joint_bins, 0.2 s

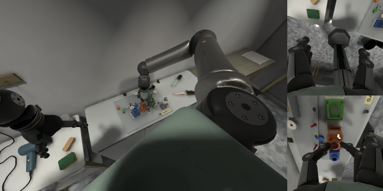R joints 93 56 -123 108 -60 -7 -42, 448 -325 136, -1 0 -100, -100 -3 1, 22, tips 0 -21 145, 23 80 145, 0 19 146, -23 80 145. L joints 122 33 -107 131 -73 21 -83, 391 124 381, 0 0 -100, 0 -100 0, 126, tips 0 76 145, 23 -74 147, 0 -74 147, -23 -74 147. Torso joints 882. Base. Head -39 53. Camera 113 -48 800, 46 -38 -80, -63 -78 0

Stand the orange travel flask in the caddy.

126 127 128 126 130 127 127 15 128 128 128 128 128 128 128 128 128 128 128 128 128 128 128 128 128 128 128 255 128 128 128 128 128 128 128 128 128 128 128 128 128 128 128 128 128 128
